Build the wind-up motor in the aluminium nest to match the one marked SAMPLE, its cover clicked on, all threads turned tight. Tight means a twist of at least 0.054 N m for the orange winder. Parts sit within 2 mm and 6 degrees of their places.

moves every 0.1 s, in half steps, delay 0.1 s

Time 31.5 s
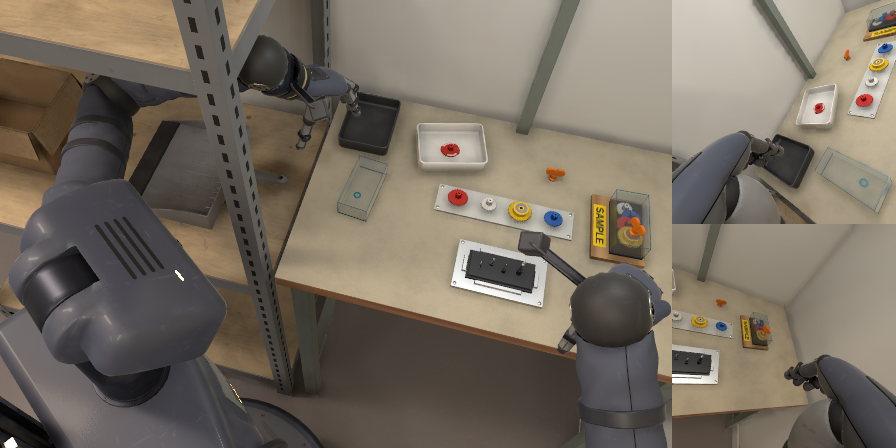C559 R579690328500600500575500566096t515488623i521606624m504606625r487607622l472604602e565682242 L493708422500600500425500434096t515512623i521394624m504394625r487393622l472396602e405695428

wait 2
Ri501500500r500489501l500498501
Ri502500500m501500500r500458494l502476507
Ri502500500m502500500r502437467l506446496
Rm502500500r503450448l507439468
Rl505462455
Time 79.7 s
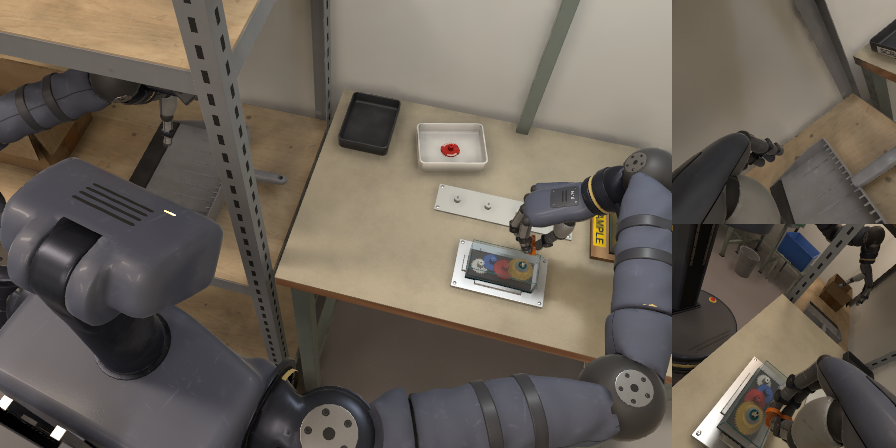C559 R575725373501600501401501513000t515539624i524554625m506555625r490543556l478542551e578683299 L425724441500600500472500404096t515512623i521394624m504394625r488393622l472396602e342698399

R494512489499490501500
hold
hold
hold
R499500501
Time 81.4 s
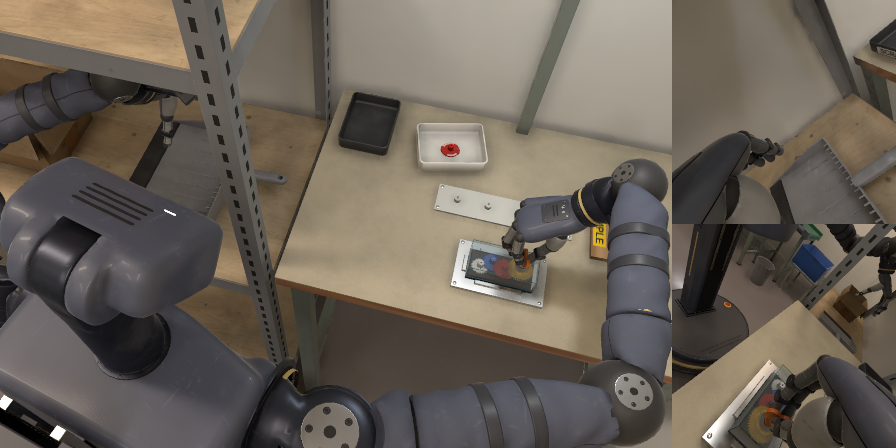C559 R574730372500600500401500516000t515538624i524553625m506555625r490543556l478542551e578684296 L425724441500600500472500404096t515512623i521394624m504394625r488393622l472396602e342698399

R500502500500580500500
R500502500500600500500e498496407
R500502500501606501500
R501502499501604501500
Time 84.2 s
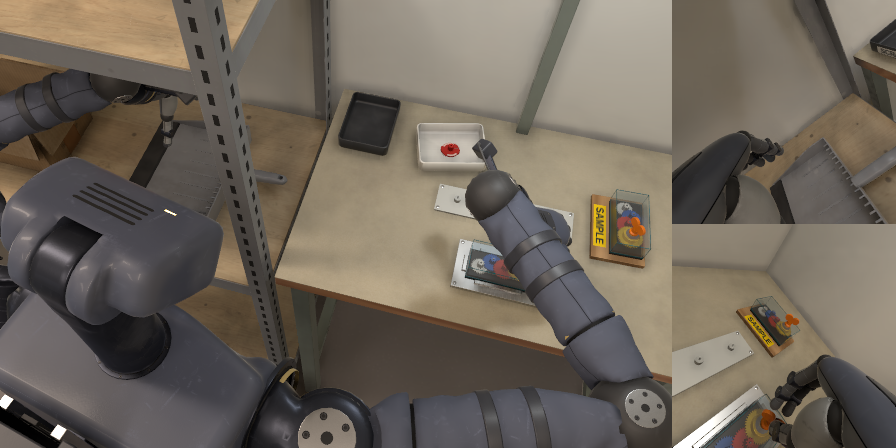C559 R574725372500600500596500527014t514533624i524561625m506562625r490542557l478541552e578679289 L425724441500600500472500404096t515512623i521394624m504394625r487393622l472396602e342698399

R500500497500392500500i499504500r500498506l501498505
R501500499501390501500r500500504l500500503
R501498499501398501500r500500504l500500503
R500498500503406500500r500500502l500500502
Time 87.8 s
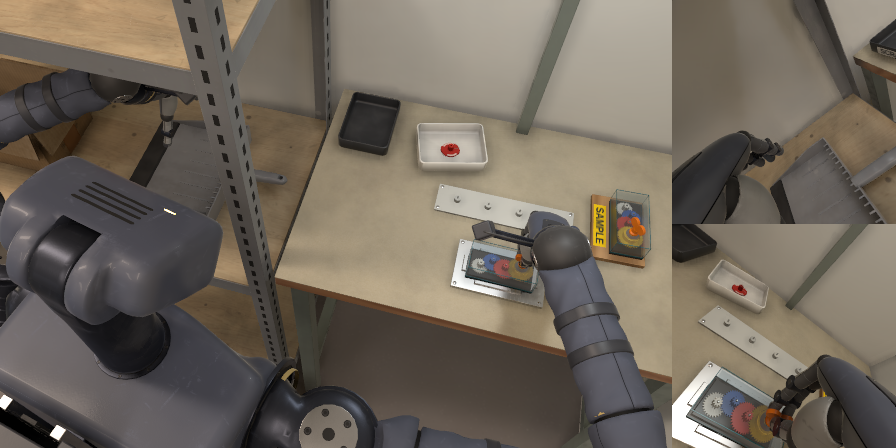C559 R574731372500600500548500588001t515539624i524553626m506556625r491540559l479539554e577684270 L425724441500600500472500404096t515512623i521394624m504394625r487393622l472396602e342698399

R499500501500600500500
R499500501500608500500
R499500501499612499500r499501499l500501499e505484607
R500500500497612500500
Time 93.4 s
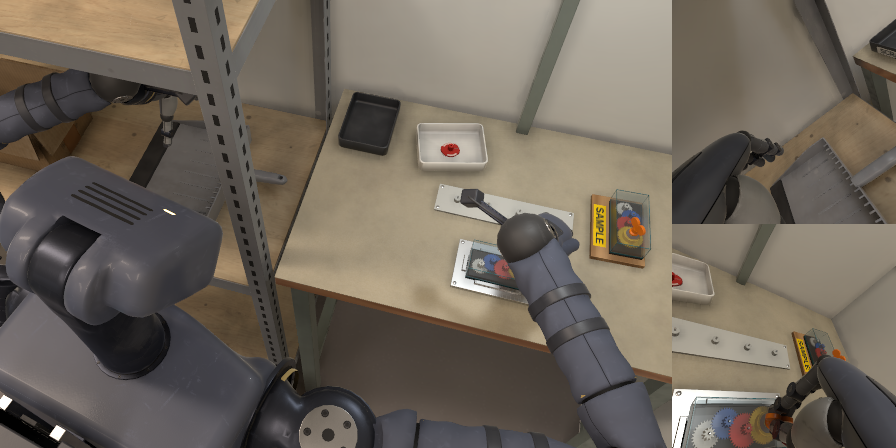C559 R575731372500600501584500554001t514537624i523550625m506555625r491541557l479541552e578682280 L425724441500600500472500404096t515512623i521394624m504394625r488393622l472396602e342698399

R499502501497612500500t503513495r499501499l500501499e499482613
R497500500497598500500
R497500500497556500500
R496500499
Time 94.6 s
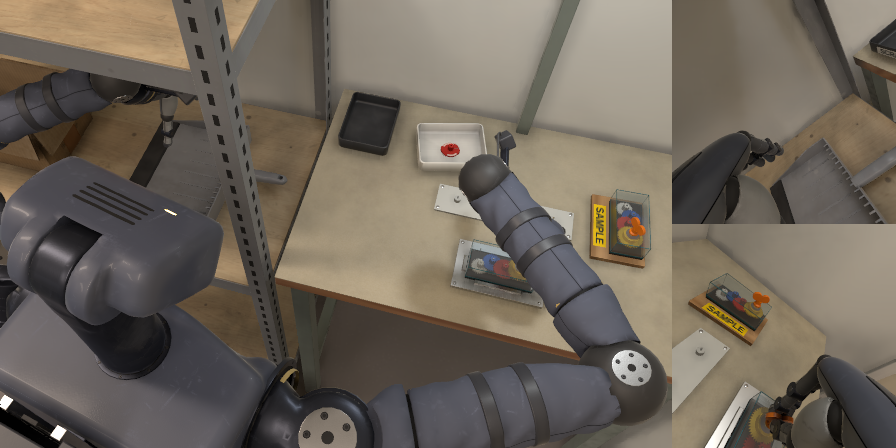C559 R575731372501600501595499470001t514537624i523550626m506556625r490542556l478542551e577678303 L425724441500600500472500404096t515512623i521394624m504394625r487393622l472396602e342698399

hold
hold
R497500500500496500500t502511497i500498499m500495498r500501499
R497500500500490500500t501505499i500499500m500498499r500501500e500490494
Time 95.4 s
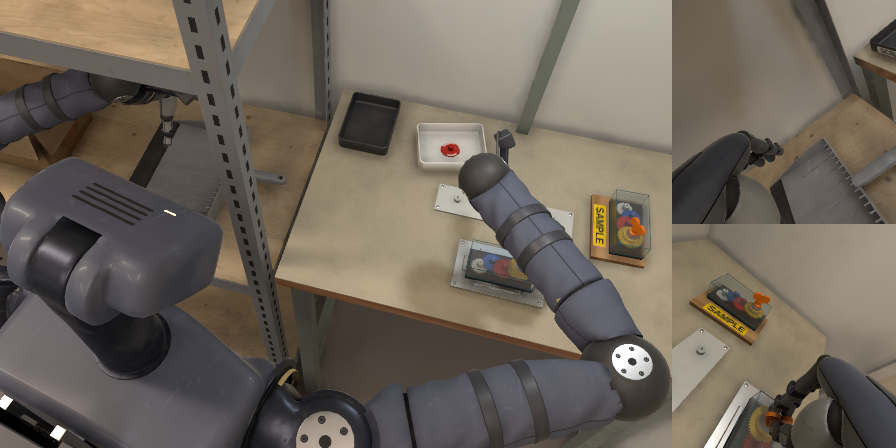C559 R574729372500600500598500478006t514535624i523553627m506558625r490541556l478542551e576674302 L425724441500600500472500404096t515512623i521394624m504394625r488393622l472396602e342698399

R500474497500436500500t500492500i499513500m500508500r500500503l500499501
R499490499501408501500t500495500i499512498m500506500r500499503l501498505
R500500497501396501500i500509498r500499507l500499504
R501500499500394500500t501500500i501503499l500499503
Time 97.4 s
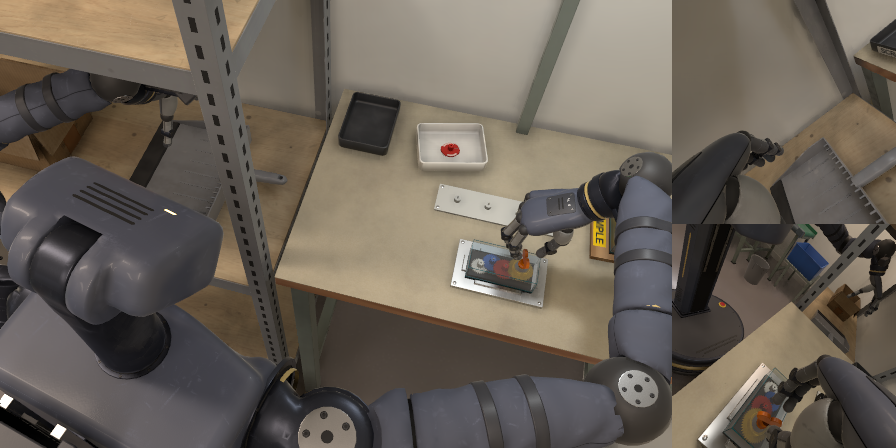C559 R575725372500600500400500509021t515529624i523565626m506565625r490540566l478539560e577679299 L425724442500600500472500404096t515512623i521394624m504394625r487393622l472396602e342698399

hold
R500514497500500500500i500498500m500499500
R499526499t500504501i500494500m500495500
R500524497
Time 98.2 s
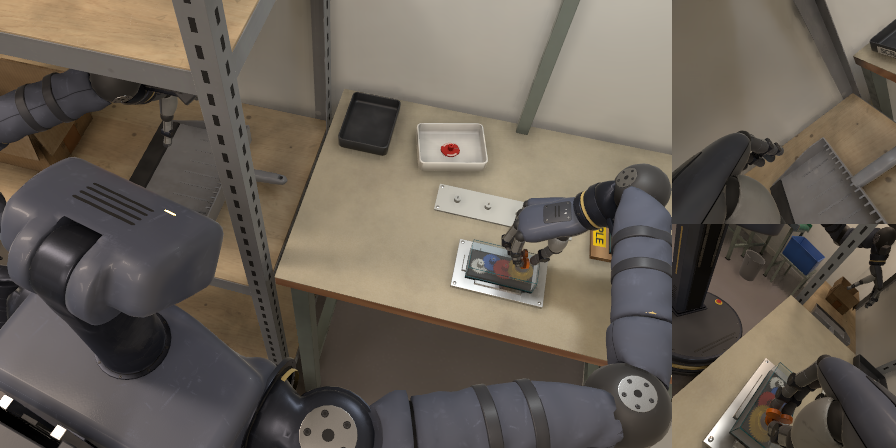C559 R575731371500600500404500528006t515536625i524555626m506558626r490540566l478539560e578682293 L425724441500600500472500404096t515512623i521394624m504394625r487393622l472396602e342698399

R500500497501600499500t500506500i500495500m500500499
R501500499501606499500t500503499i500498499m500498499
R500500500500604500500t501508497i499496498m500495498r500500498l501500499
R500502500501596501500t501511495i498494496m499491496r500500497l501500497
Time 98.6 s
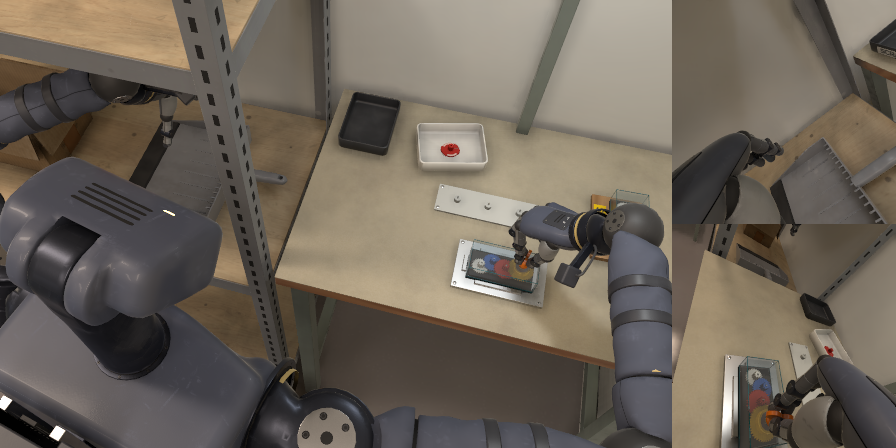C559 R575731371501600499449501586002t515537625i524551626m507558626r490540566l479539560e577682275 L425724441500600500472500404096t515512623i521394624m504394625r487393622l472396602e342698399

R500502500503588500500t502514495i499496497m499491496r500500497
R501500499503584500500i499495497r500500497l501500497
R499498499500582500500m500493497r500500497l501501497
R499498499500582500500t501512496i498492497r500500497
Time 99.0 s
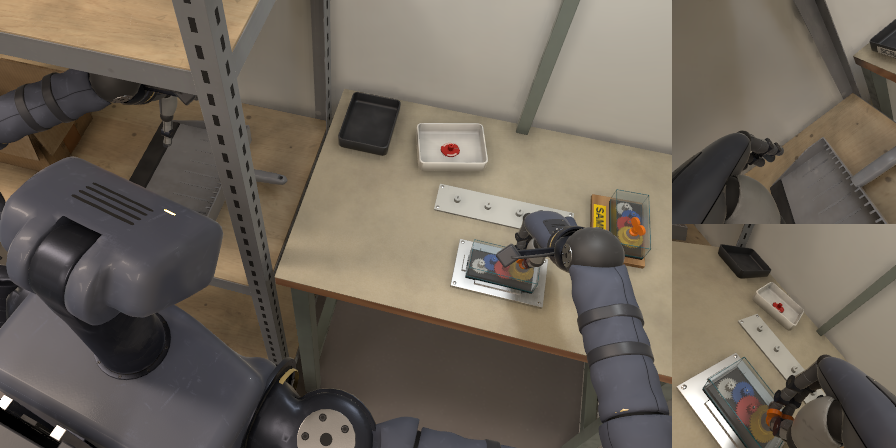C559 R574731371500600500510500599001t515539624i524554626m506556625r490540562l479539556e576683267 L425724441500600500472500404096t515512623i521394624m504394625r488393622l472396602e342698399

R499500501500584500500e502486516
R499500501500590500500r500500497l500500498
R499500501500594500500
R499500501500600500500
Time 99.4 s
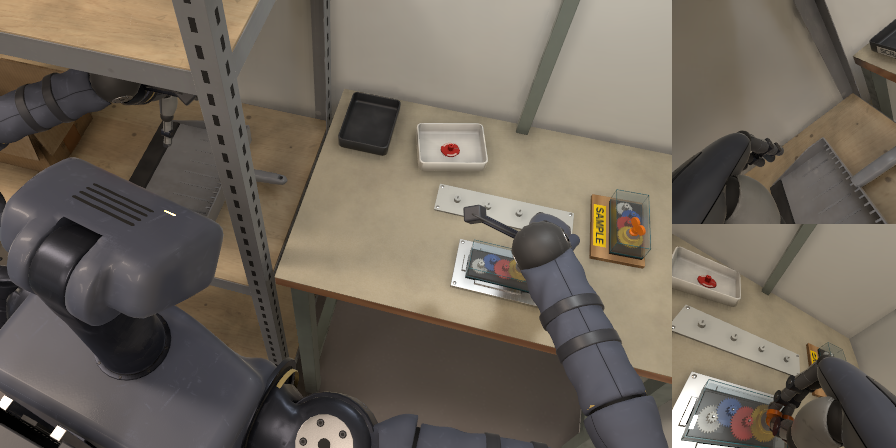C559 R574731371500600500569500572001t515539624i524553626m507556625r490540559l479540553e577680274 L425724441500600500472500404096t515512623i521394624m504394625r488393622l472396602e342698399

R499500501500608500500i498493497r500501498l500501499
R499500501497612500500e500476612
R499500501497604500500
R499500501497566500500t502512496r499501499l500501499
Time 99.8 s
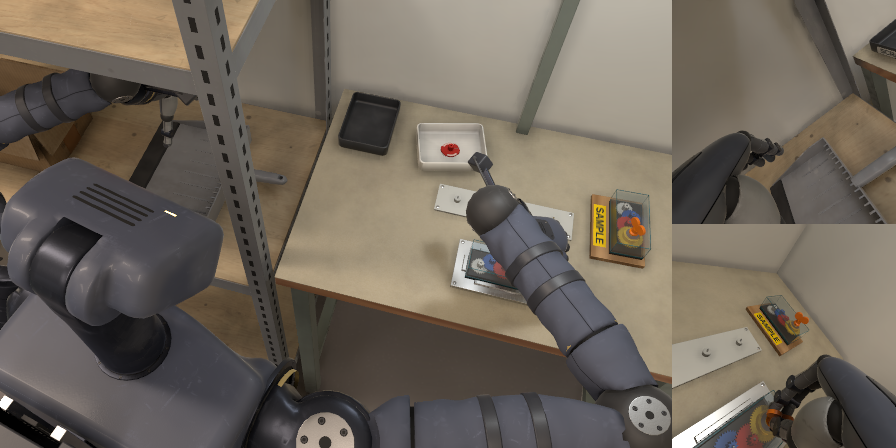C559 R574731372500600501599500511001t515539624i524553625m507556625r491540557l479541552e578677290 L425724441500600500472500404096t515512623i521394624m504394625r488393622l472396602e342698399

R499500499497524500500
hold
Rr500502499
Rt501508497i498494498m499496498
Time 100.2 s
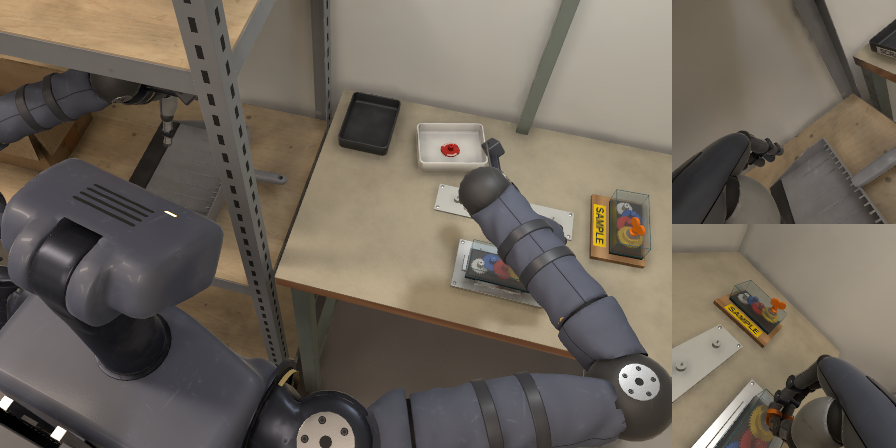C559 R575731371500600500600500491001t516539624i524553625m507556625r490541556l478541551e577676298 L425724441500600500472500404096t515512623i521394624m504394625r487393622l472396602e342698399

hold
R499500501
hold
R497500500
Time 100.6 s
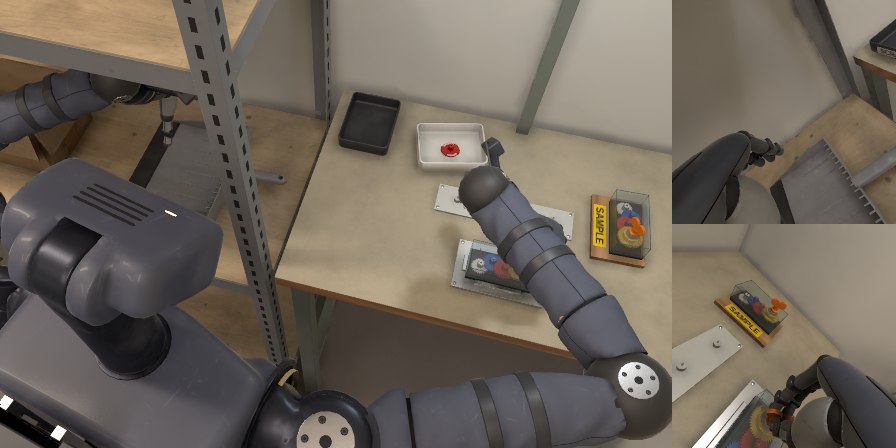C559 R574731372500600500600500491001t515539624i524554626m506556625r490543556l478541551e577676298 L425724441500600500472500404096t515512623i521394624m504394625r487393622l472396602e342698399

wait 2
R497498500500498500500t501507498i499495498m500496499
R497498500500492500500t500502499i500498499m500499499
R499498499500488500500t500499500i500501500m500501500
R500494500500486500500t500498500i500502500m500502500
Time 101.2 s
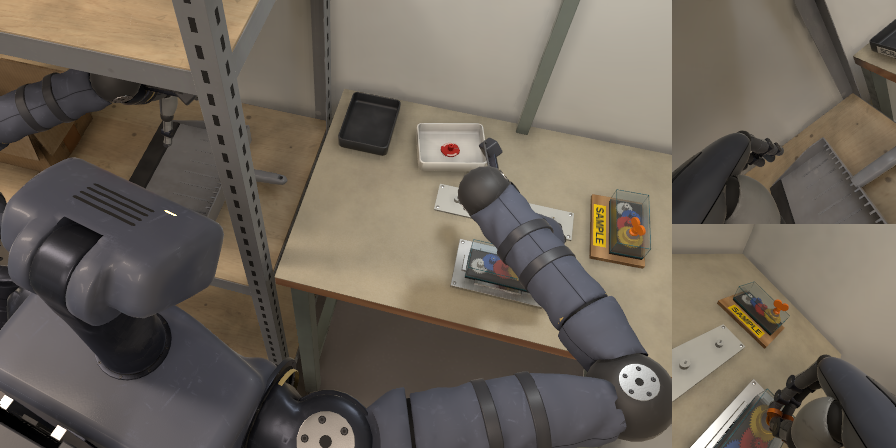C559 R574731372500600500600500496003t515538624i524555626m506557625r490543556l478541551e577676297 L425724441500600500472500404096t515512623i521394624m504394625r488393622l472396602e342698399

R500480500500478500500t500497500i500503500m500503500
R501466499500462500500t500496500i500504500m500504500
R500474497501432501500t500492500i500511499m500507500r500498504l500500503e503502431
R500490497501406501500i499509499r500499504l500499503e501512404
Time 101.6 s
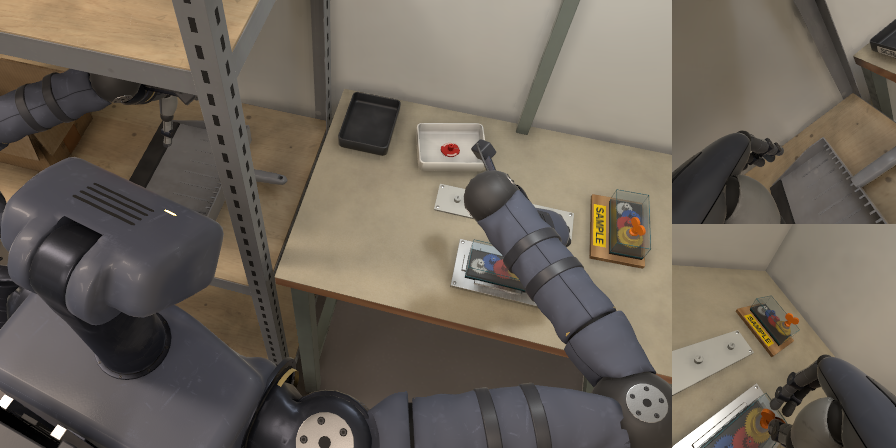C559 R574726372500600500598500519010t515535624i524559626m506561625r490543556l478541551e578676293 L425724441500600500472500404096t515512623i521394624m504394625r487393622l472396602e342698399

R500500497500394500500i499505499r500498507l501497504e497522400
R501502499500394500500l501498505
R500500500501400501500i500499500r500500504l500500503
R500500500503406500500r500500502l500500503
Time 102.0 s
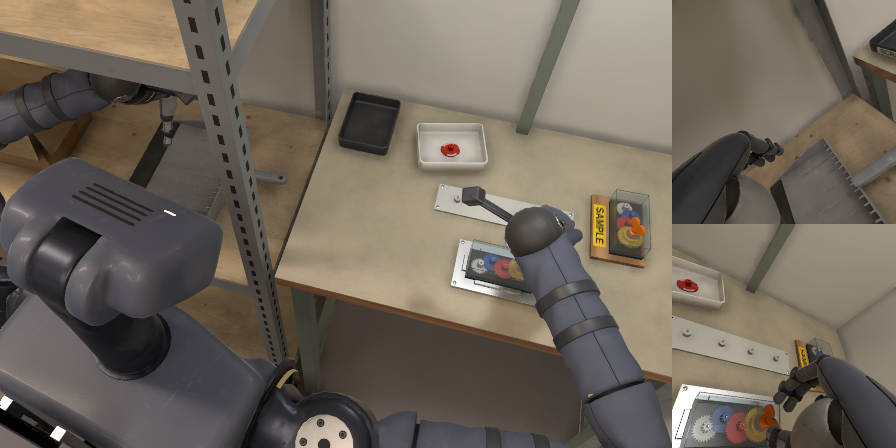C559 R574726371500600499557501582022t515529624i523566625m506565625r490540563l479539557e577679274 L425724441500600500472500404096t515512623i521394624m504394625r487393622l472396602e342698399

R503500500503410500500r500500502
R503500500501414501500
R503500500501416501500r500500501l500500501
R500502500500412500500
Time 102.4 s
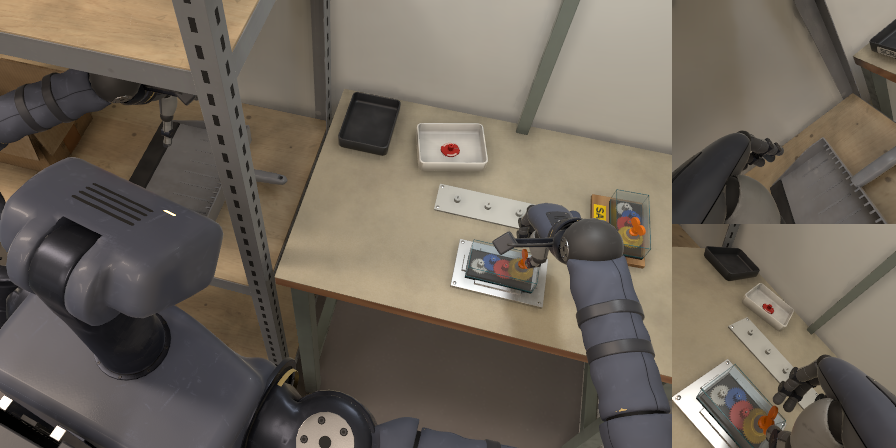C559 R574725371500600500487500599022t515529624i523565625m506565625r490540566l479539559e576682269 L425724441500600500472500404096t515512623i521394624m504394625r487393622l472396602e342698399

R500500500500408500500e508490547
R500500500500404500500
R501500501500396500500
R500502500499390501500e504492599
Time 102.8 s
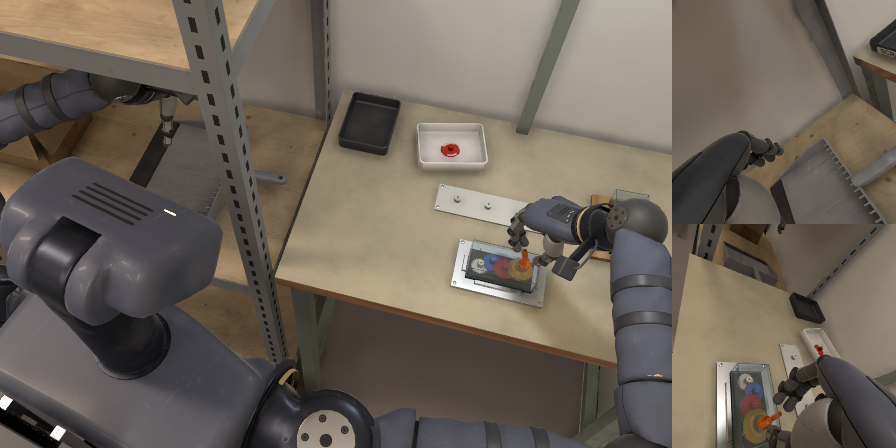C559 R574726371501600500432501573022t515529624i523565625m506565625r490540566l478539560e578680277 L425724441500600500472500404096t515512623i521394624m504394625r487393622l472396602e342698399

R500500500500388500500
R500498500500410500500
R500500500499454501500
R501500499499486499500
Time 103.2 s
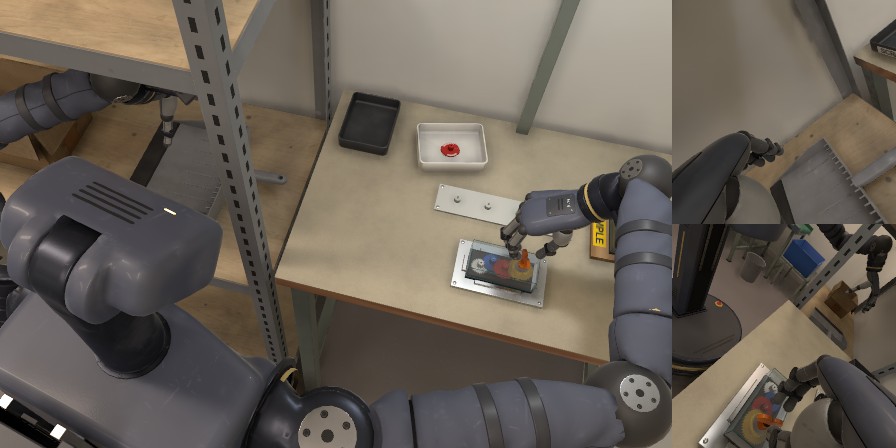C559 R574725372499600501401499511022t515529624i523565625m506565625r490540566l478539560e578680297 L425724441500600500473500404096t515512623i521394624m504394625r487393622l472396602e342698399

hold
hold
hold
R499514501t500502500i500498500m500497500
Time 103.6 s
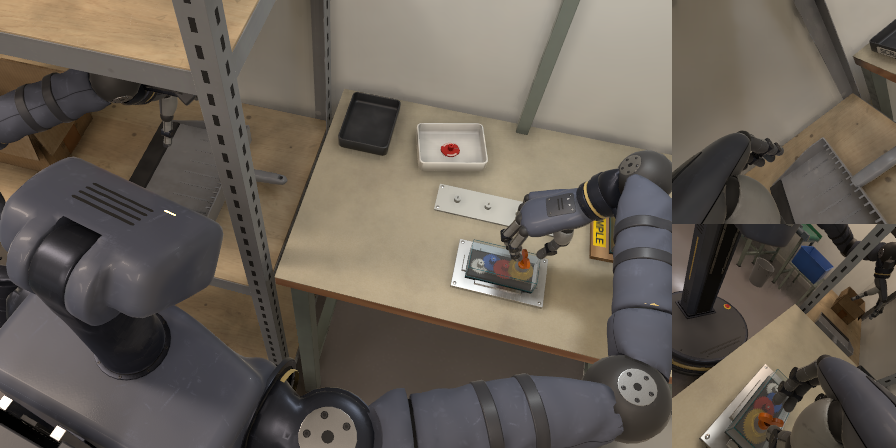C559 R575725371500600500400500509022t515529624i523565625m506565625r490540566l478539560e578680298 L425724441500600500472500404096t515512623i521394624m504394625r487393622l472396602e342698399

R499526501t500504500i500497500m500495500
R500524500i500496500m500495500
R500516500500504500500t500503500i500496500m500495500e500498494
R500508500500526500500t500503500i500496500m500495500
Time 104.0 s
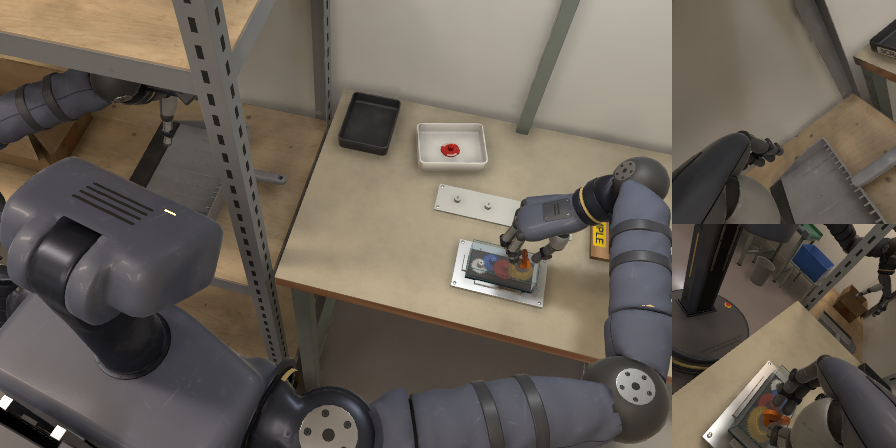C559 R575730371500600500401500510013t516533624i523561625m506560625r490540566l478539560e578681298 L425724441500600500472500404096t515512623i521394624m504394625r487393622l472396602e342698399

R500502500500552500500i500496500m500495500
R500502497500580500500t499503500i500496500m500495500
R500502497500600500500t499503500i500496500m500500499
R501500499503606500500t500503500i500496500e494500403
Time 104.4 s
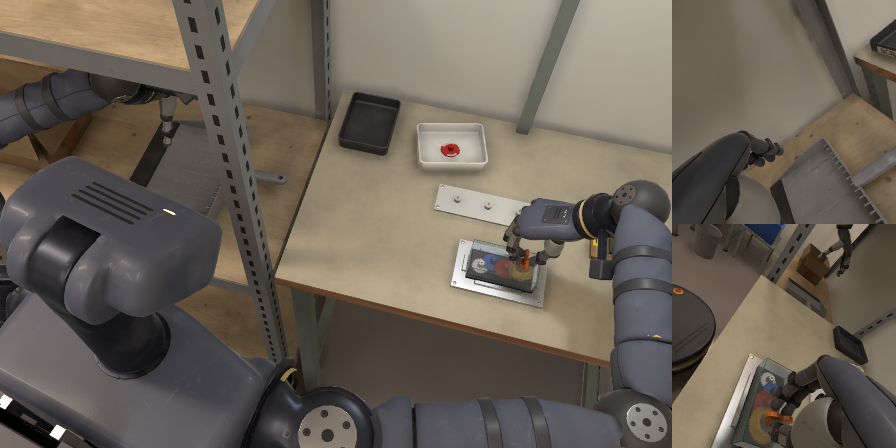C559 R574731371500600499420501561006t515536624i523556625m506557626r490540566l478539560e578682284 L425724441500600500472500404096t515512623i521394624m504394625r487393622l472396602e342698399

R500500500503602500500t500504500i500496500
R497498500503596500500t500498500i500496500
R497498500501588501500t500501500i500500499
R500500500501584501500t501507498i499499499m500496499r500500499l501500499
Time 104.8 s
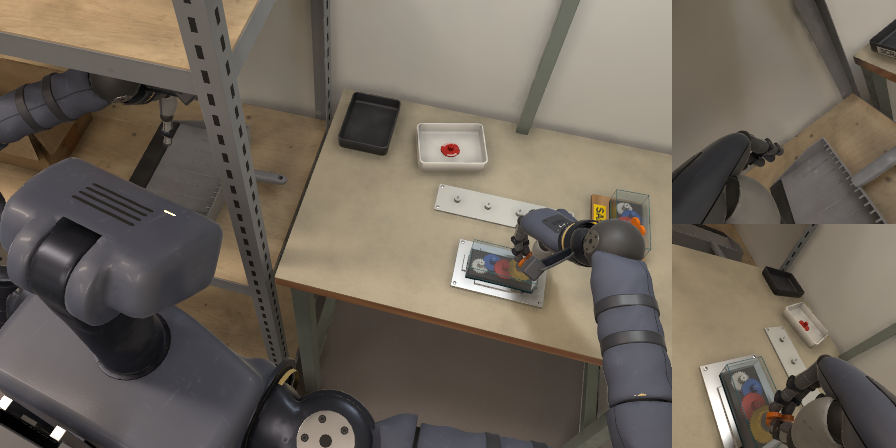C559 R574731371500600500480500598005t514536624i524552625m506559625r490540566l478539560e576682269 L425724441500600500472500404096t515512623i521394624m504394625r487393622l472396602e342698399

R500500500500582500500t502513496i499497498m500494498r500500497l501500497
R499498501501582499500t502512496i499496498m500493497
R499498501501586499500i499494498r500500497l501500497
R499500501500592500500r500500497l501501497e508484535
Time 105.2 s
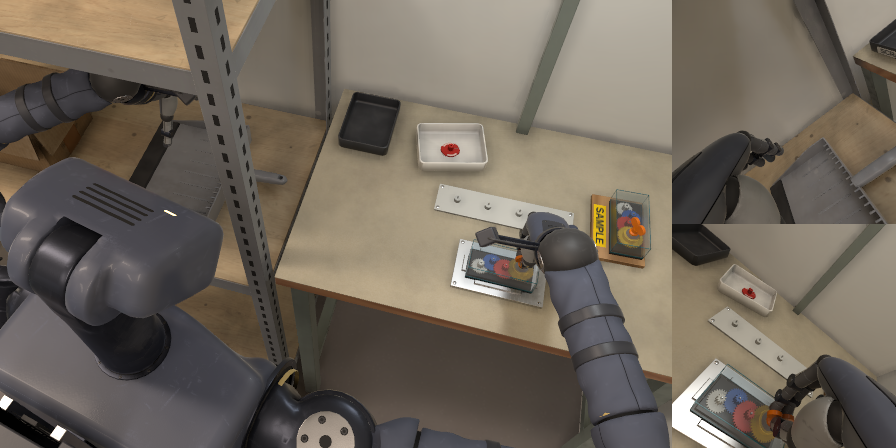C559 R574731371500600500541500591001t515539624i523553624m507557625r490540563l479539556e576682269 L425724441500600500472500404096t515512623i521394624m504394625r488393622l472396602e342698399

R500500500497596500500
R500500500497604500500r500500497l500500498
R499500501499610499500l500500498e506478603
R499500501499612499500r500501497l500500498
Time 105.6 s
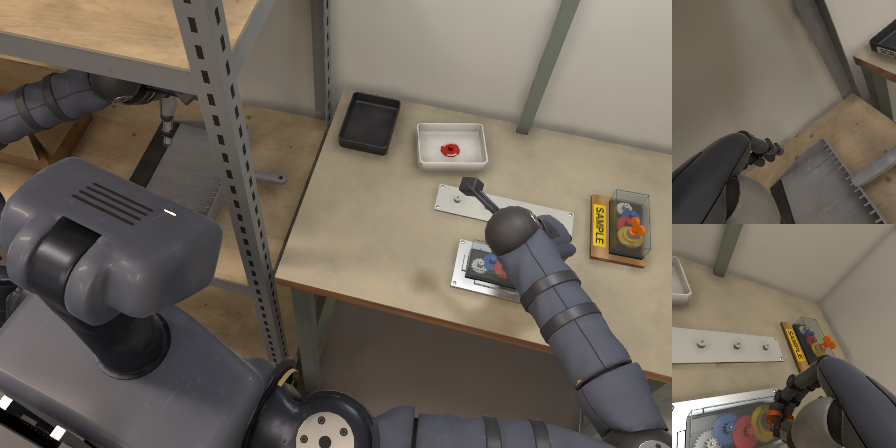C559 R574731372499600501588500547001t515539624i523553625m507557625r490540560l479540554e578679279 L425724441500600500472500404096t515512623i521394624m504394625r487393622l472396602e342698399

R499500499497602500500e492478603
R499500499497562500500
Rr499501499l500501499
hold
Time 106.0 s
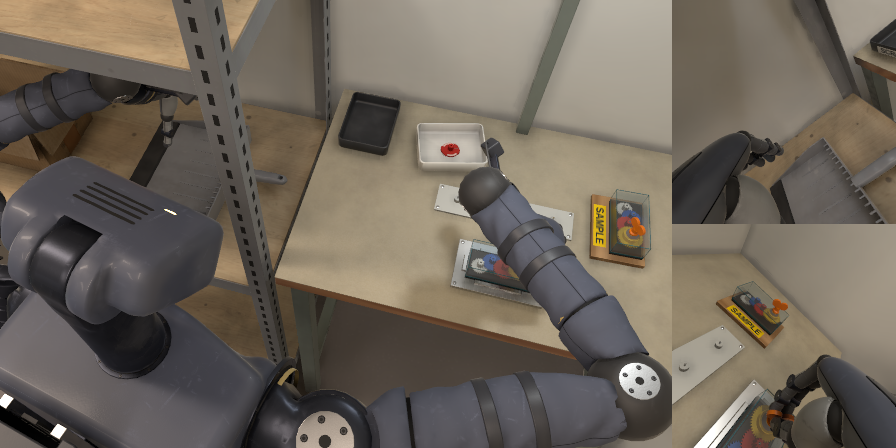C559 R574731372500600501600500491001t515539624i523553625m507557625r490541557l479540552e577675298 L425724441500600500472500404096t515512623i521394624m504394625r487393622l472396602e342698399

hold
Rm499494498r500501499l500501499
Rt501507498i499496499m499496499
R499498499500496500500t500502499i500499499m500499499l500500501
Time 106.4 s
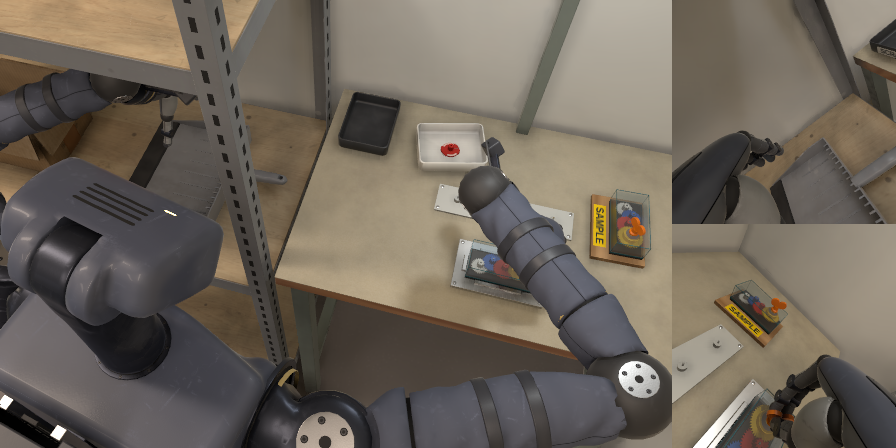C559 R574731372500600500600500491001t515539624i524553625m507558625r490542556l478541551e577675298 L425724441500600500472500404096t515512623i521394624m504394625r487393622l472396602e342698399

R499498499500492500500t500499500i500501500m500501500r500499501l500499501
R497498500500488500500t500498500i500502500m501502500
R499492501500484500500t500497500i500503500m500503500
R500478500500476500500t500495500i500505499m500504499
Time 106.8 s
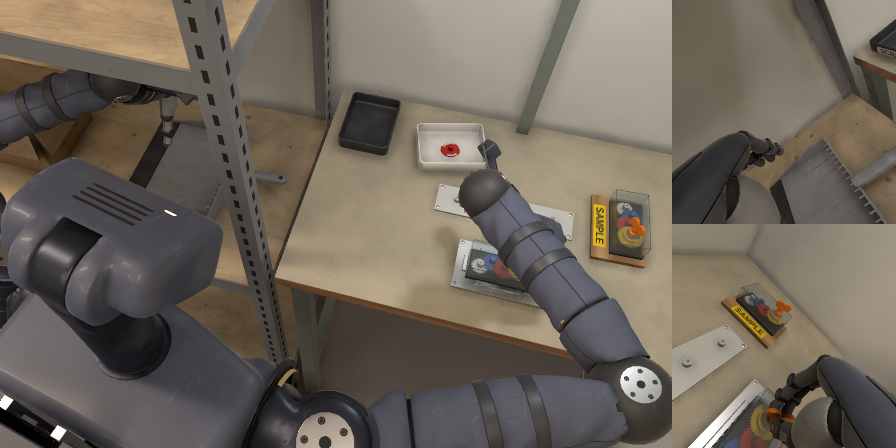C559 R574731372500600500600500498005t515537624i524556625m507560626r490541557l478541552e577675297 L425724441500600500472500404096t515512623i521394624m504394625r487393622l472396602e342698399

R501466499500460500500t500492501i500509500m500506500r500499504l501500502
R500476497500430500500m500504500l501499505
R500492497500404500500
R501500499500394500500r500500502
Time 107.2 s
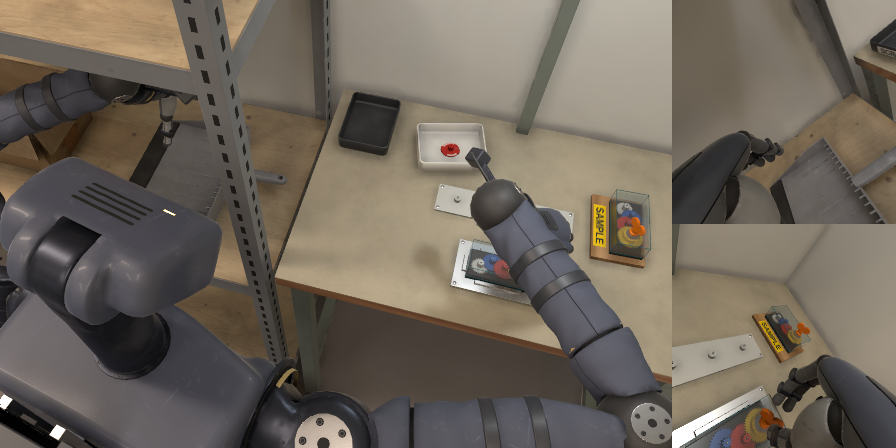C559 R574726372500600500588500547021t515530625i524565625m507565625r490540561l479540556e578677283 L425724441500600500472500404096t515512623i521394624m504394625r487393622l472396602e342698399

R501500499500394500500t500499500m499500500r500500502l500500502
R500500500503400500500r500500502
R500500500503408500500r500500502l500500502e489506454
R503500500501412501500r500500502
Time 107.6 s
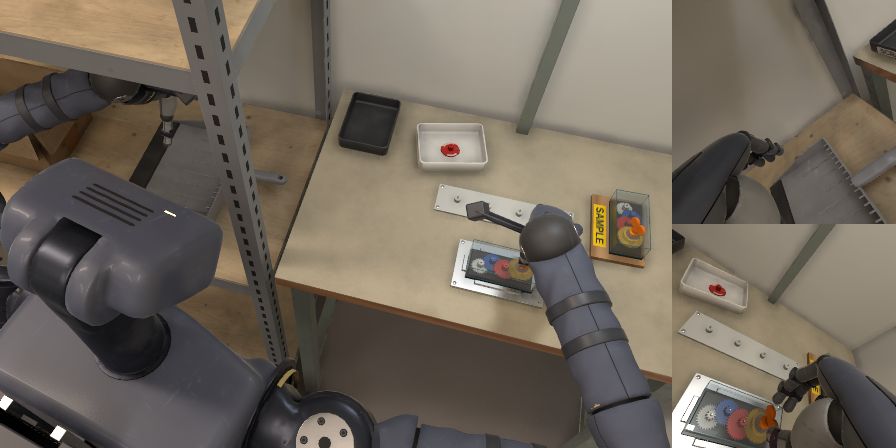C559 R574726371501600499533500594021t515529625i524565625m506565625r490540564l478539558e576681269 L425724441500600500472500404096t515512623i521394624m504394625r487393622l472396602e342698399

R503498500501414501500r500500502
R500502500501414501500r500500502l501500501
R500500500501412501500
R501500501500408500500
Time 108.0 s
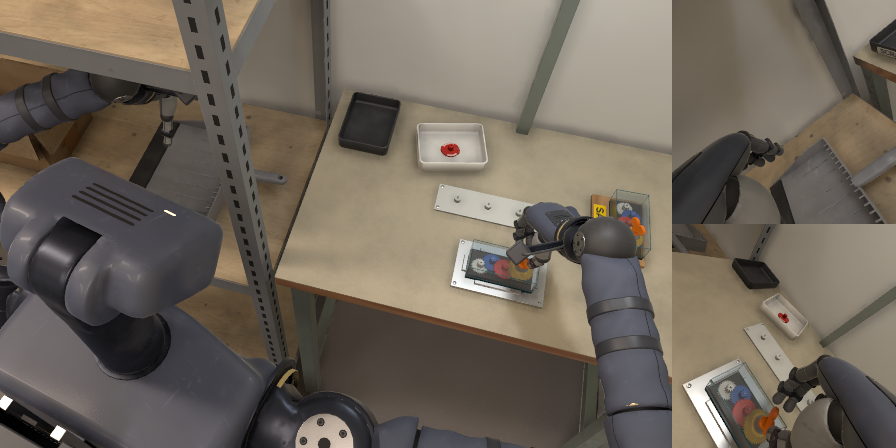C559 R574726371500600500469500595022t515529625i524565625m506565625r490540566l479539560e577681271 L425724441500600500472500404096t515512623i521394624m504394625r487393622l472396602e342698399

R501500501500402500500
R500500500500396500500
R500500500500390500500e503490595
R500502500500388500500
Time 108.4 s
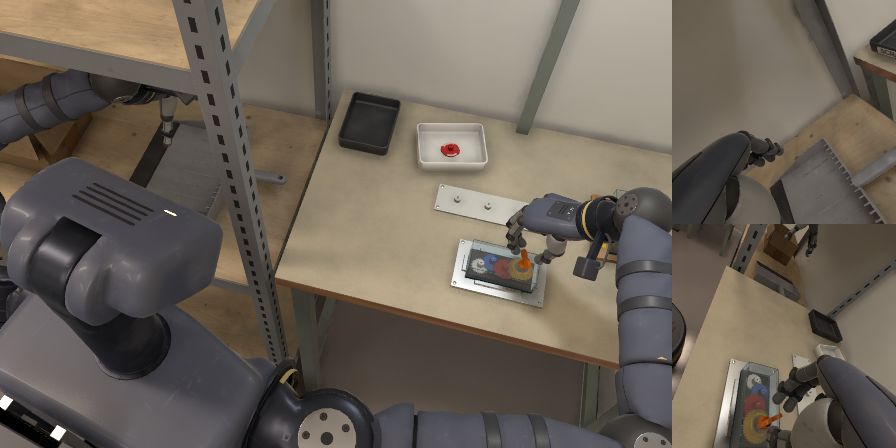C559 R574726371500600500412500547022t515529625i524565625m506565625r490540566l479539560e578680287 L425724441500600500472500404096t515512623i521394624m504394625r487393622l472396602e342698399

R499500501500414500500
R500500500497458500500
hold
hold
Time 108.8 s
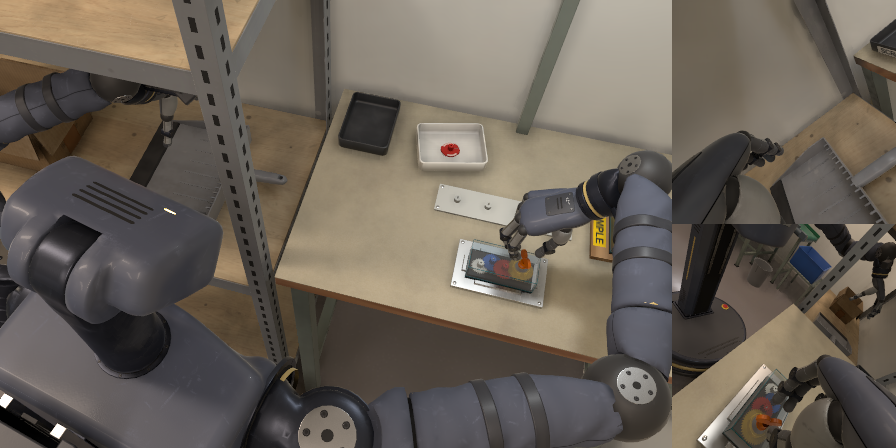C559 R574726372499600500400499509022t515529625i524565625m506565625r490540566l479539560e578680298 L425724441500600500472500404096t515512623i521394624m504394625r487393622l472396602e342698399

R500500500
hold
R500502500500496500500t500505500i500496500m500496500
R500512500501476499500t500506500i500495500m500495500
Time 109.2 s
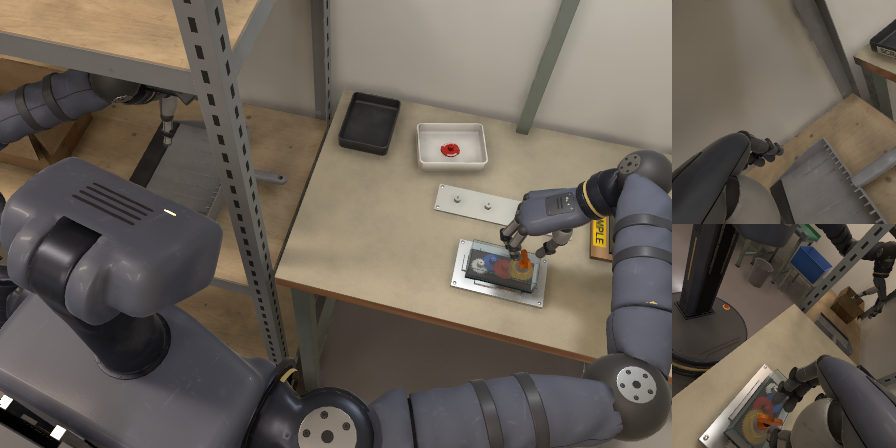C559 R574726372500600500400500509021t515529625i524565625m506565625r490540566l479539560e577680299 L425724441500600500472500404096t515512623i521394624m504394625r487393622l472396602e342698399

R500524500501458499500t500506500i500495500m500495500e494498535
R500524500500468500500t500505500i500495500m500495500e495498528
R500516500t500505500i500495500m500495500e499504513
Rt500505500i500495500m500495500
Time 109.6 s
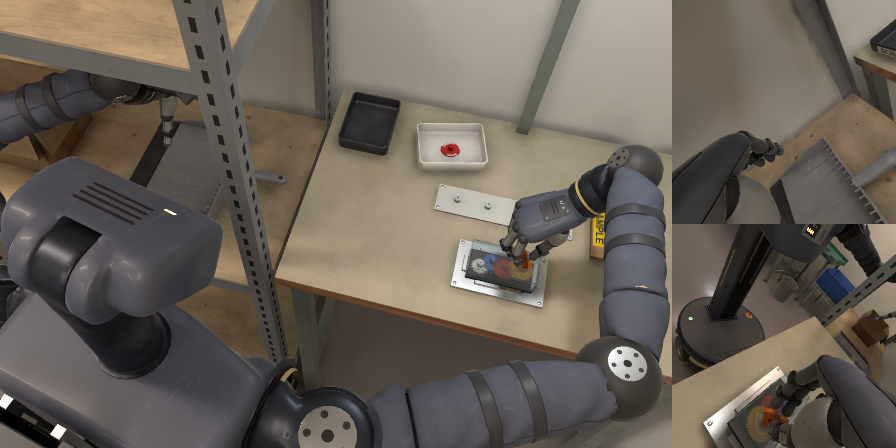C559 R574730372500600500401500488006t515537625i524558626m506557625r490540566l479539560e577680304 L425724442500600500472500404096t515512623i521394624m504394625r487393622l472396602e342698399

R500504500500504500500t500505500i500494500m500495500
R500502500500526500500t500501500i500494500m501500500
R500502500500552500500t501505498i499498499m500498499
R501502499500576500500t501511496i499498498m500496497r500500498l500500498
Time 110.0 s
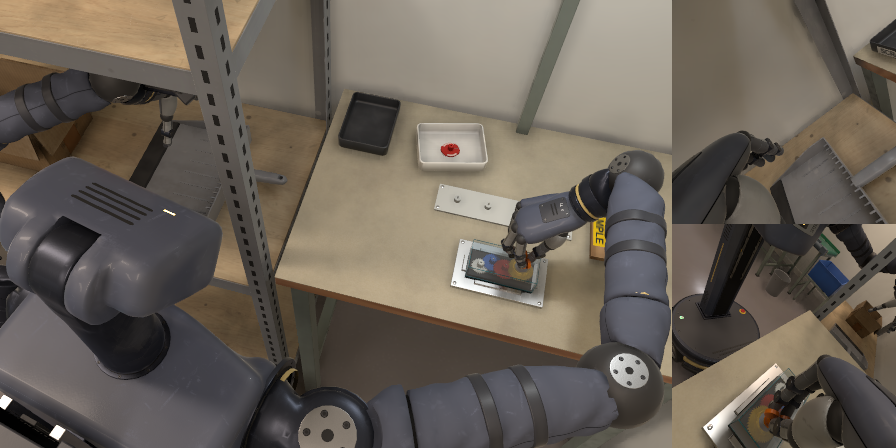C559 R574730372500600500400500507002t514538625i524553626m507556626r490540566l479539560e578681299 L425724441500600500472500404096t515512623i521394624m504394625r487393622l472396602e342698399

R501504499500592500500t502516495i498497498m499493497r500500497e507500412
R499502499500600500500t502515495i499495498m499493497r500500497l500500497
R499500499500600500500r500500497
R499502499501598501500r500500497l501500498
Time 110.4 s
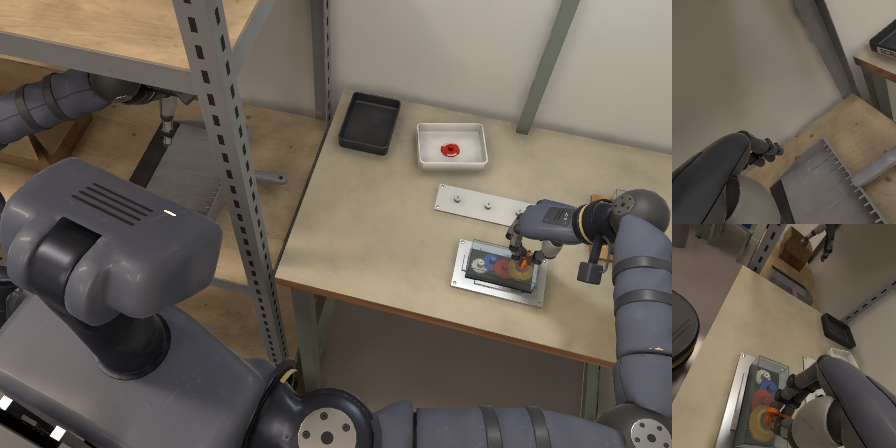C559 R575731371501600499423501564000t514540625i524554625m506556625r490540563l479539557e578681285 L425724441500600500472500404096t515512623i521394624m504394625r487393622l472396602e342698399

R499502499501596501500r500500497l501501498
R497502500501590501500
R497502500501584499500m500493497r500500497l500500498
R497502500501582499500
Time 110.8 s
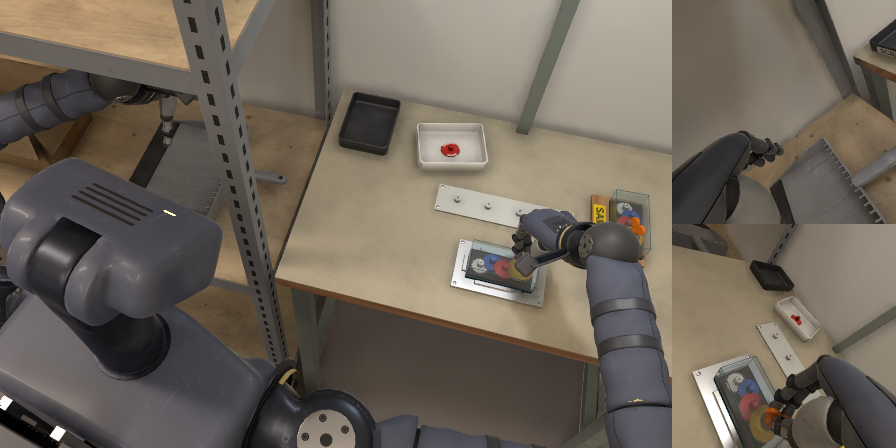C559 R575731371500600500481500598000t514540625i524554625m506556625r490540560l479540555e577682270 L425724441500600500472500404096t515512623i521394624m504394625r487393622l472396602e342698399

R497502500500582500500r500501497l500500498
R497502500500582500500e500490511
R499502501500586500500
R497502500500592500500r499501499l500501499
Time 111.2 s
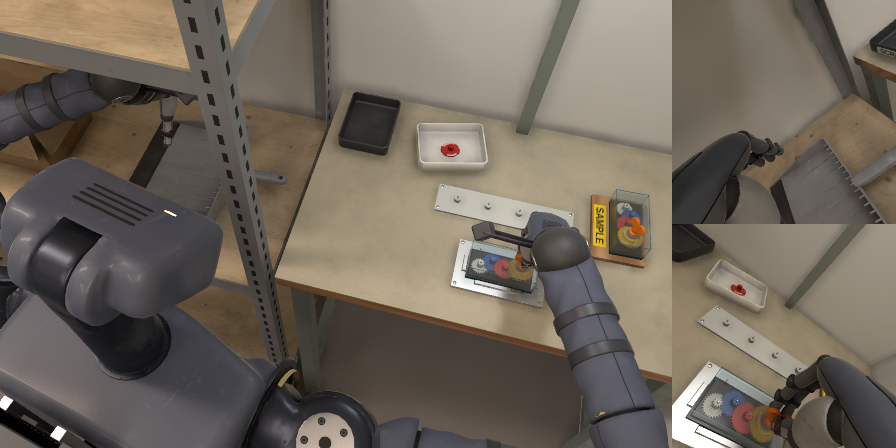C559 R574731371500600500541500591000t514540624i524554625m507556625r490541557l479540552e576682268 L425724441500600500472500404096t515512623i521394624m504394625r488393622l472396602e342698399

R499502501499598499500
R499502501497600500500e509476589
R499502501497600500500r500502499l500501499
R499502501499600499500
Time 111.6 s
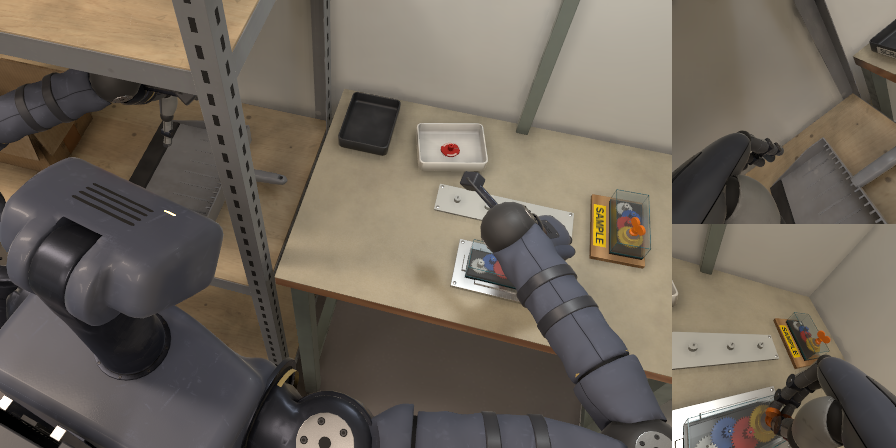C559 R574731371499600501595501532000t514540624i524554625m507556625r490542556l478541551e578677286 L425724441500600500472500404096t515512623i521394624m504394625r488393622l472396602e342698399

R499502501499594499500e492482595
R499502501497586500500
R497502500497572500500t504513495m499491496e486482570
R497502500497558500500e485474553
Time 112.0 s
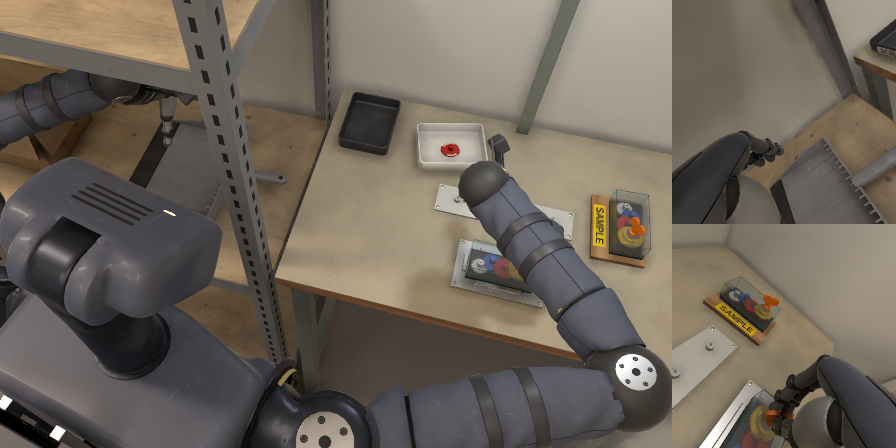C559 R574731372500600501597500476000t513540624i524553625m507558626r490543556l478542551e577675300 L425724441500600500473500404096t515512623i521394624m504394625r488393622l472396602e342698399

R499500499497536500500
R499500499500516500500
R499502499500504500500
Rt506513496i499498499
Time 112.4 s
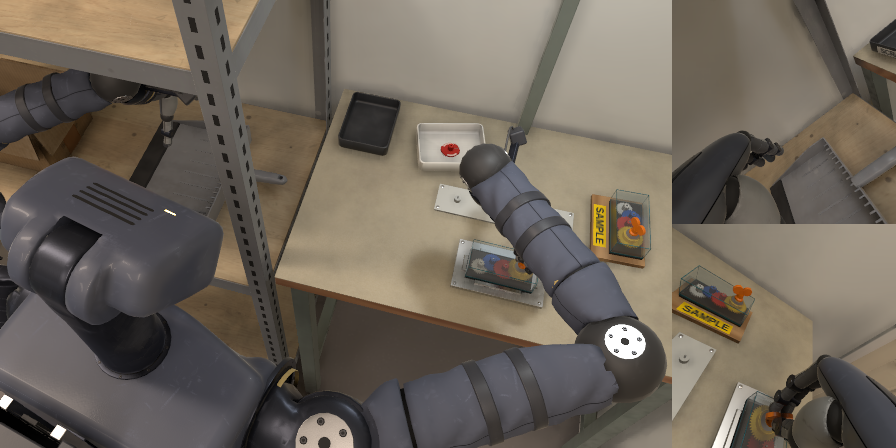C559 R575731372500600501589500455001t513540624i524552625m507559626r490543556l478542551e575672307 L425724441500600500472500404096t515512623i521394624m504394625r487393622l472396602e342698399

Rt506512496m499491496
R497500500499488501500t502505499i500499500m500496499e499488496
R497498500499472501500t500499500i501500500m500501500e500478483
R499498499500464500500t500498500i500501500m500502500
R499498499500464500500t500496500i500502500m500503500
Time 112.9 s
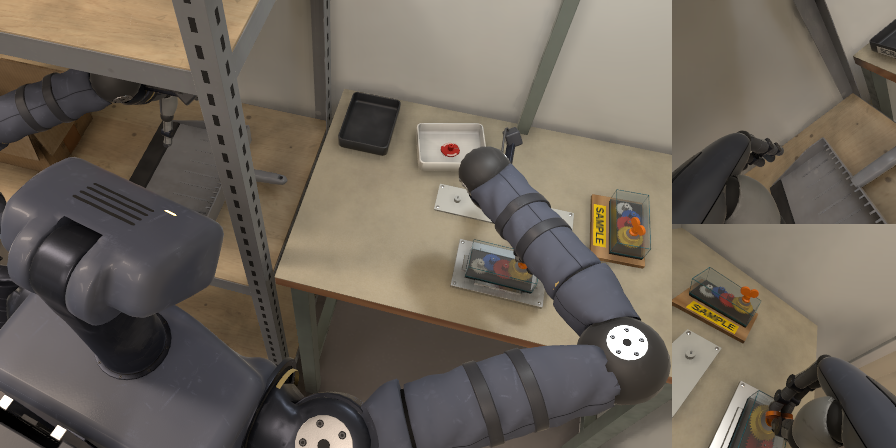C559 R574731372500600500595500468003t513539624i524554625m507560626r490543556l478542551e575669304 L425724441500600500472500404096t515512623i521394624m504394625r488393622l472396602e342698399

R500498500500476500500t500496500i500503500m500504500
R500494500t501489500i501511500m500509500r500498504l501498502
R500482500t501483500i499519499m499515499l500499502
R500470500t502486500i499516500m499510499r500498507l501498505e497484497
